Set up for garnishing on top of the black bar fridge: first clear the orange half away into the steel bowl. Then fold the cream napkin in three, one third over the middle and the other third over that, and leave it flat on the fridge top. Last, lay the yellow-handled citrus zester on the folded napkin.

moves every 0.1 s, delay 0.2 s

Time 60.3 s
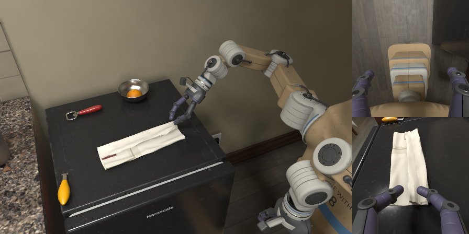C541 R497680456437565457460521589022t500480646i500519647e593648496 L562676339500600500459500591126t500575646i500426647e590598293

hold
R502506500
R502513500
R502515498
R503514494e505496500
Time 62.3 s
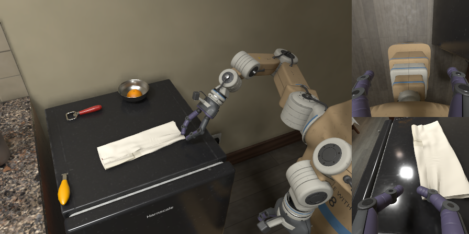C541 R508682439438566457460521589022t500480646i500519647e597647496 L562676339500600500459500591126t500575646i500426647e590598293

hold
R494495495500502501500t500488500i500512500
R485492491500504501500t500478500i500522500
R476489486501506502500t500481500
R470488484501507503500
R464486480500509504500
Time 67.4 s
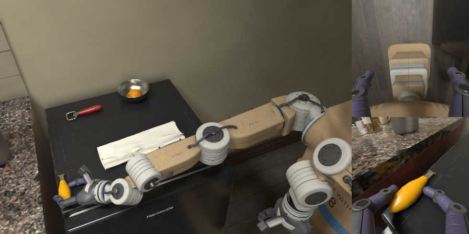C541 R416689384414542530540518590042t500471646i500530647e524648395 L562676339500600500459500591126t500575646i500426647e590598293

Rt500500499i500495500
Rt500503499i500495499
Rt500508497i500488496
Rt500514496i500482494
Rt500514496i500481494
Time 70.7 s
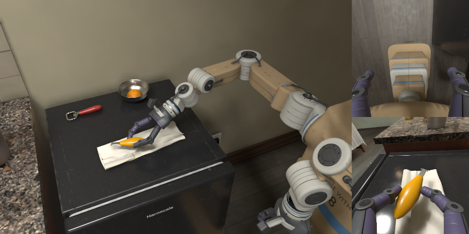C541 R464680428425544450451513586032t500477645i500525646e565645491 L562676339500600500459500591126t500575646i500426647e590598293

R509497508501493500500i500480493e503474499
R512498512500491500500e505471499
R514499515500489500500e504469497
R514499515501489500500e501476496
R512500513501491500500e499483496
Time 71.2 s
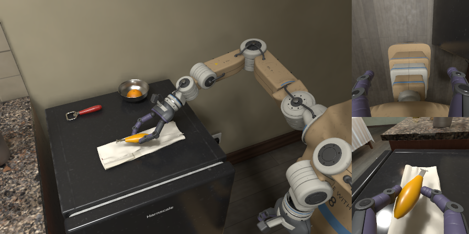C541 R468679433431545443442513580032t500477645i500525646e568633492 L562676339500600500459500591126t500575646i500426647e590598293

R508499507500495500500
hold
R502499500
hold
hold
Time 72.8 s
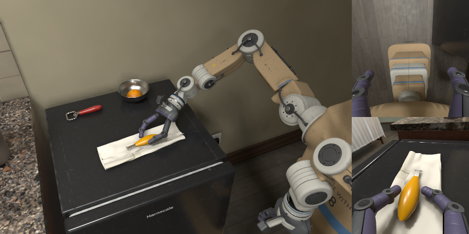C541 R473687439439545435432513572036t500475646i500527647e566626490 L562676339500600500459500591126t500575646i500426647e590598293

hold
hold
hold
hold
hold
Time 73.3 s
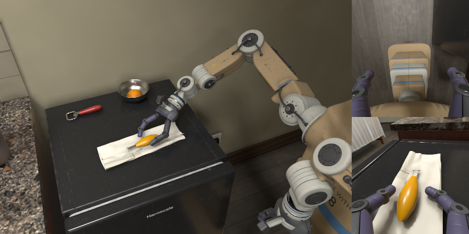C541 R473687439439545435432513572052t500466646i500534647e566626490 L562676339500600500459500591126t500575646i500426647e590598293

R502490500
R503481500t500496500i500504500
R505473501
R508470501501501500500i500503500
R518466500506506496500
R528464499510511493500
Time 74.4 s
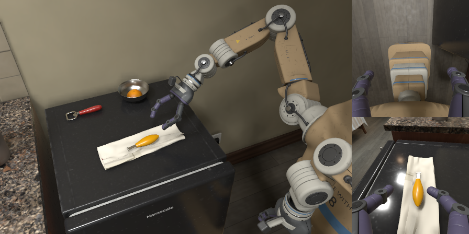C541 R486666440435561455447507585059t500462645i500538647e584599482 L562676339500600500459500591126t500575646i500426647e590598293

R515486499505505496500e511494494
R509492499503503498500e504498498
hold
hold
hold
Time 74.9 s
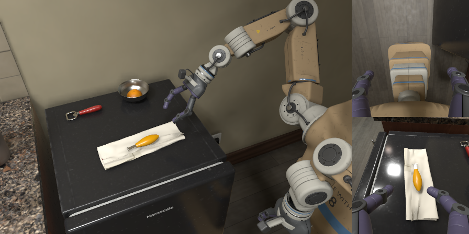C541 R495659440435571471459500591059t500462645i500538647e593593477 L562676339500600500459500591126t500575646i500426647e590598293

hold
hold
hold
hold
hold
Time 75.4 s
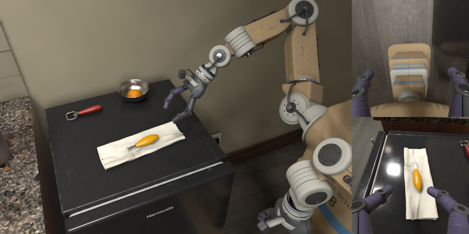C541 R495659440435571471459500591059t500462645i500538647e592593477 L562676339500600500459500591126t500575646i500426647e590598293

hold
hold
hold
hold
hold
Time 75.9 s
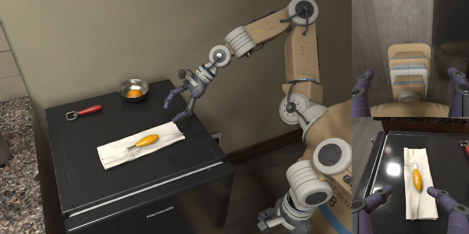C541 R495659440435571471459500591059t500462645i500538647e592593477 L562676339500600500459500591126t500575646i500426647e590598293

done
